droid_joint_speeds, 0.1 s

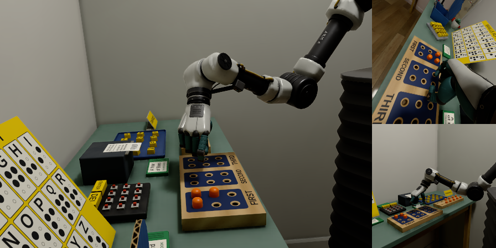R joints 30 10 85 36 -88 -44, 557 -219 71, 0 -1 -100, 67 74 0, 16, tips 18 25 107, 17 69 108, 7 44 74, -10 40 66, -22 39 59. Torso joints 414. Base. Camera 945 370 365, -49 -83 -27, -85 52 -6

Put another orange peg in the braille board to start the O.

[-0.33, 0.61, 0.32, 0.51, 0.15, 0.20, 0.83, 0.000, 0.000, 0.000, 0.000, 0.000, 0.000, 0.000, 0.000, 0.000, 0.000, 0.000, 0.000, 0.000, 0.000, 0.000, 0.000, 0.000, 0.000, 0.00]
